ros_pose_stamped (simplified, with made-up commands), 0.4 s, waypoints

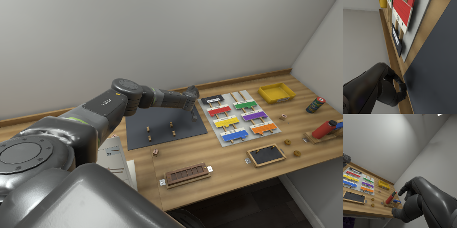R 351 -398 333, 52 24 -82, 74 35 57, 22, tips 15 21 125, 15 72 126, 6 44 74, -10 40 66, -21 39 59. L 669 320 31, 34 69 -64, -90 44 0, 7, tips 15 -30 124, 15 -61 125, 6 -44 64, -10 -42 57, -22 -41 51. Base. Head 32 50. Camera 57 39 667, 54 34 -77, 53 -85 0
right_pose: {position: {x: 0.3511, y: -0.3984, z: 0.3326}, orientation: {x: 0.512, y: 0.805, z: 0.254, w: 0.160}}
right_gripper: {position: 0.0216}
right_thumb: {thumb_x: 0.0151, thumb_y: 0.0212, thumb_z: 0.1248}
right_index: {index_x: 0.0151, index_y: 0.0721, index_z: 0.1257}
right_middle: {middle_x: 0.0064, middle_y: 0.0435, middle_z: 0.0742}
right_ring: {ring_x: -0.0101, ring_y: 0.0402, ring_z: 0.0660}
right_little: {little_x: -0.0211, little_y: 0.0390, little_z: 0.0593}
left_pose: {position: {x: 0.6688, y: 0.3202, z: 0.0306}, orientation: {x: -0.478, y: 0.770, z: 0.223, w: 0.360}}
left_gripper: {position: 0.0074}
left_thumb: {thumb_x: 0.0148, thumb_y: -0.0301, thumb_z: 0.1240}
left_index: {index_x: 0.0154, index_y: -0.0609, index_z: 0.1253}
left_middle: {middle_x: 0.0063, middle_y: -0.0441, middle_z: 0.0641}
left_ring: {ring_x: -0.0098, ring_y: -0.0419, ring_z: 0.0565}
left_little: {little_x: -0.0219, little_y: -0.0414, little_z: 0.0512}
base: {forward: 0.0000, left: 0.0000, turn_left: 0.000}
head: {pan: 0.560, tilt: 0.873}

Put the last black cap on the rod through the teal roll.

right_pose: {position: {x: 0.3511, y: -0.3983, z: 0.3327}, orientation: {x: 0.512, y: 0.805, z: 0.253, w: 0.161}}
right_gripper: {position: 0.0214}
right_thumb: {thumb_x: 0.0152, thumb_y: 0.0213, thumb_z: 0.1248}
right_index: {index_x: 0.0155, index_y: 0.0721, index_z: 0.1258}
right_middle: {middle_x: 0.0064, middle_y: 0.0436, middle_z: 0.0744}
right_ring: {ring_x: -0.0101, ring_y: 0.0403, ring_z: 0.0655}
right_little: {little_x: -0.0208, little_y: 0.0391, little_z: 0.0595}
left_pose: {position: {x: 0.6391, y: 0.2979, z: 0.1168}, orientation: {x: -0.577, y: 0.766, z: 0.146, w: 0.241}}
left_gripper: {position: 0.0000}
left_thumb: {thumb_x: 0.0164, thumb_y: -0.0450, thumb_z: 0.1197}
left_index: {index_x: 0.0175, index_y: -0.0456, index_z: 0.1201}
left_middle: {middle_x: 0.0063, middle_y: -0.0452, middle_z: 0.0622}
left_ring: {ring_x: -0.0099, ring_y: -0.0425, ring_z: 0.0560}
left_little: {little_x: -0.0216, little_y: -0.0415, little_z: 0.0510}
base: {forward: 0.0000, left: -0.0001, turn_left: 0.000}
